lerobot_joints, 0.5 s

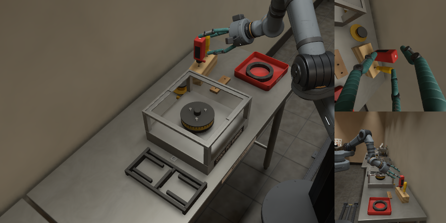R joints -15 100 51 112 101 60 -120, 460 -439 230, 74 -46 -49, 63 21 75, 82. Torso joints 860. Base. Camera 609 791 1087, 3 -69 -72, -100 3 -7
{"j1.pos": -15.3, "j2.pos": 100.4, "j3.pos": 51.3, "j4.pos": 112.2, "j5.pos": 100.9, "j6.pos": 60.4, "j7.pos": -119.7, "grip.pos": 64, "t1.pos": 859.5, "forward.pos": 0.0, "left.pos": 0.0, "turn_left.pos": 0.0}

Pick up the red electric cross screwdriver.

{"j1.pos": -14.6, "j2.pos": 96.0, "j3.pos": 58.4, "j4.pos": 105.7, "j5.pos": 106.1, "j6.pos": 59.6, "j7.pos": -120.9, "grip.pos": 64, "t1.pos": 859.5, "forward.pos": 0.0, "left.pos": 0.0, "turn_left.pos": 0.0}
